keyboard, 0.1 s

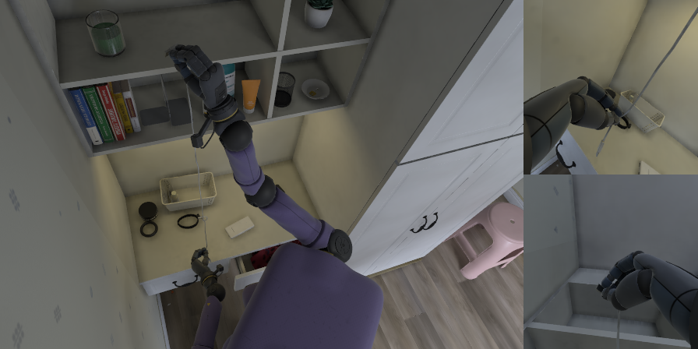R -116 465 567, -79 -37 49, 31 -93 -19, 0, tips 18 36 104, 26 50 106, 7 50 106. L -104 1439 564, 19 45 87, 98 0 -21, 0, tips 17 -35 106, 26 -42 107, 7 -42 107. Camera 1688, 8 83 55, 100 -9 0

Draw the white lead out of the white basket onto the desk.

L> f3 s1
